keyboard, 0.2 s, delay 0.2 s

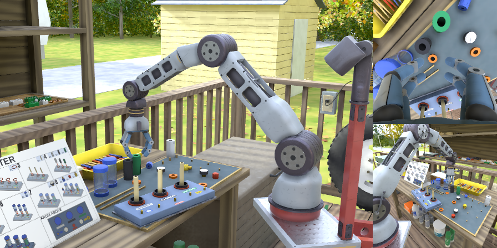R -186 537 1682, 1 100 0, 95 -1 33, 42, tips 19 -29 146, 18 29 147, -18 29 147, -18 -29 147. Base. Camera 670, 0 24 97, 100 -1 0

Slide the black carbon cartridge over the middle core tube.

> a9 f2 w6 e1 x1
